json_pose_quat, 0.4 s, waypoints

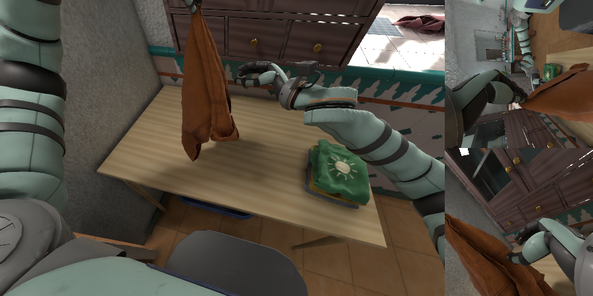R 488 77 1156, 0 99 -14, 100 0 0, 30, tips 12 18 105, 18 61 105, 3 61 105. L 454 163 1292, 53 -32 -79, 42 90 -9, 0, tips 10 -39 104, 18 -42 106, 3 -42 107. Base. Head 15 48. Camera 128 21 1369, 55 17 -81, 26 -97 -3
{"right": {"position": [0.488, 0.077, 1.156], "rotation": [0.463, -0.533, -0.536, -0.463], "gripper": 0.030, "thumb": [0.012, 0.018, 0.105], "index": [0.018, 0.061, 0.105], "middle": [0.003, 0.061, 0.105]}, "left": {"position": [0.454, 0.163, 1.292], "rotation": [0.307, 0.190, 0.926, -0.109], "gripper": 0.000, "thumb": [0.010, -0.039, 0.104], "index": [0.018, -0.042, 0.106], "middle": [0.003, -0.042, 0.107]}, "base": [0.000, 0.000, 0.000], "head": [0.262, 0.839]}

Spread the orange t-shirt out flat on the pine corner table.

{"left": {"position": [0.453, 0.162, 1.292], "rotation": [0.308, 0.187, 0.927, -0.108], "thumb": [0.018, -0.073, 0.085], "index": [0.015, -0.020, 0.094], "middle": [0.004, -0.027, 0.098]}}
